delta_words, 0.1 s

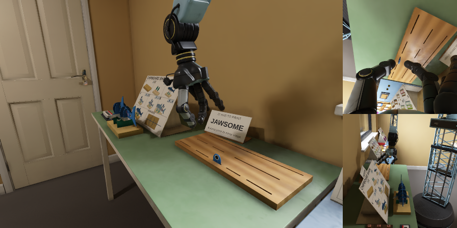R 76 154 521, 16 98 -12, 66 -1 75, 21, tips 0 -23 176, 30 124 157, 0 21 178, -30 124 157. Camera 298, -1 25 97, 100 2 0

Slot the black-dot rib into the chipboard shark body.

R right 42 down 21 near 35 cw 10 tipleft 1 open 1t500500500i500500500m500500500r500499500
